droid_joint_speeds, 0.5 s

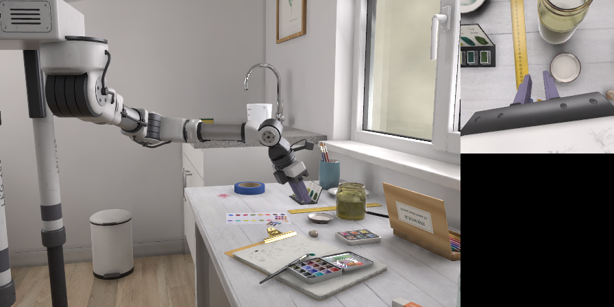R joints -78 73 92 97 123 66 -40, 800 266 55, 47 10 -88, 29 -95 5, 24. Torso joints 638. Base. Camera 482 -920 367, 9 99 -15, 100 -9 -1

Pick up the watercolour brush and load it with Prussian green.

[0.24, -0.02, 0.00, 0.33, -0.02, 0.52, -0.78, 0.78, 0.000, 0.000, 0.000, 0.000]
